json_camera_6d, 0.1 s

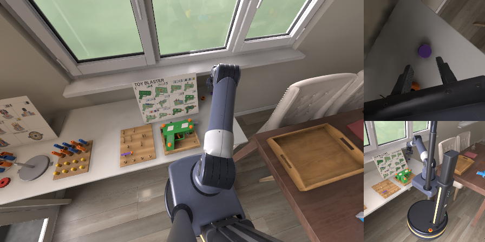R 250 -250 1008, 8 35 93, 93 32 -20, 48. Base. Head -13 58. Camera 1519, 0 -53 -85
{"arm": {"position": [0.250, -0.250, 1.008], "rotation": [0.366, -0.880, 0.301, 0.927, 0.319, -0.196], "gripper": 0.048}, "base": [0.000, 0.000, 0.000], "head": [-0.228, 1.012]}

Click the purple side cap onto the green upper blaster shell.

{"arm": {"position": [0.251, -0.245, 1.024], "rotation": [0.344, -0.889, 0.304, 0.936, 0.298, -0.189], "gripper": 0.048}, "base": [0.000, 0.000, 0.000], "head": [-0.228, 1.011]}
